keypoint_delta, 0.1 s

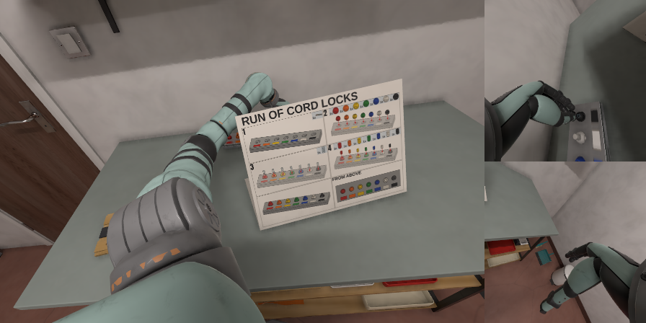R 406 239 -82, -1 100 -1, 89 1 46, 81, tips 13 -10 103, 18 89 104, 3 90 105. L 98 453 676, 0 100 -1, -79 -1 -61, 2, tips 13 -32 105, 21 -46 106, 6 -47 105. Base. Head 62 39. Camera 517, -9 68 73, 99 13 0

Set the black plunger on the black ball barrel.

R500500500500500500500500500t500500500i500500500 L499510501505500504498500498t500498499i500501500m500501500 B500500500 E500500
